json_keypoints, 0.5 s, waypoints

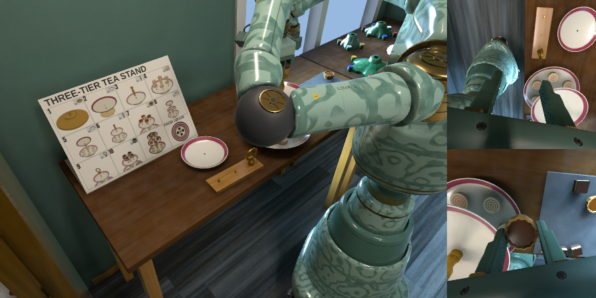R 452 -158 206, -1 0 -100, 1 -100 0, 41. L 361 225 359, 0 1 -100, 84 -55 -1, 52. Base. Camera 119 848 752, 37 -64 -67, -87 -50 0
{"right": {"points": [453.9, -157.7, 326.2, 452.3, -127.9, 206.0, 452.7, -188.6, 206.3]}, "left": {"points": [361.0, 224.6, 478.9, 390.7, 205.7, 358.7, 330.5, 244.8, 359.1]}, "base": [0.0, 0.0, 0.000]}

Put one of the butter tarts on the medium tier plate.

{"right": {"points": [459.1, -37.0, 326.6, 454.4, -7.8, 206.4, 462.7, -67.4, 206.7]}, "left": {"points": [361.2, 224.6, 478.9, 390.6, 205.9, 358.6, 330.3, 244.9, 359.2]}, "base": [0.0, 0.1, 0.000]}
